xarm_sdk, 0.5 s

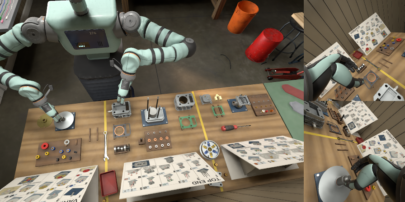R 390 -233 103, 1 1 -100, 87 49 1, 33, tips 13 17 105, 18 62 106, 3 62 105. L 406 134 279, -5 -25 -97, -98 17 0, 30, tips 13 -18 105, 18 -61 105, 4 -60 105. Base. Camera 777 204 965, -43 10 -89, 14 99 5
right.set_servo_cartesian([389.8, -232.7, 102.5, 179.4, -0.1, 119.2])
right.set_gripper_position(350)
right.move_thumb(12.7, 16.5, 104.6)
right.move_index(18.0, 62.1, 105.7)
right.move_middle(3.0, 62.5, 105.5)
left.set_servo_cartesian([406.4, 134.1, 279.0, 179.9, -15.0, -100.0])
left.set_gripper_position(314)
left.move_thumb(13.3, -18.2, 104.8)
left.move_index(17.7, -60.8, 105.2)
left.move_middle(3.5, -60.4, 105.1)
base.move(0.0, 0.0, 0.0)

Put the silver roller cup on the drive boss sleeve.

right.set_servo_cartesian([476.9, -195.7, 146.4, 179.7, -1.7, 105.5])
right.move_thumb(12.8, 16.3, 104.6)
right.move_index(18.0, 62.2, 105.7)
right.move_middle(3.1, 62.5, 105.4)
left.set_servo_cartesian([407.1, 134.3, 278.7, 179.9, -15.0, -100.0])
left.set_gripper_position(315)
left.move_thumb(13.1, -18.2, 104.9)
left.move_index(17.7, -60.4, 105.3)
left.move_middle(3.5, -61.1, 105.3)
